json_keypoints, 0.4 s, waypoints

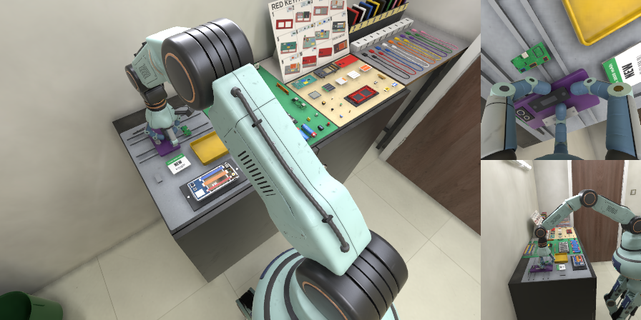R 600 69 20, -2 0 -100, -49 87 1, 34, tips 0 -25 133, 21 13 132, -22 13 132. Camera 29 169 643, 47 -33 -82, -57 -82 0
{"arm": {"points": [601.7, 69.2, 140.2, 612.9, 45.5, 20.0, 586.1, 92.7, 20.5], "thumb": [0.0, -25.4, 132.9], "index": [21.3, 12.6, 132.5], "middle": [-21.8, 12.7, 132.5]}}

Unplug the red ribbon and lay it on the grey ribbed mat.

{"arm": {"points": [574.3, 68.3, 153.7, 586.6, 45.8, 33.6, 558.5, 89.7, 33.8], "thumb": [0.0, -22.4, 132.9], "index": [18.9, 11.2, 132.6], "middle": [-19.7, 11.4, 132.7]}}
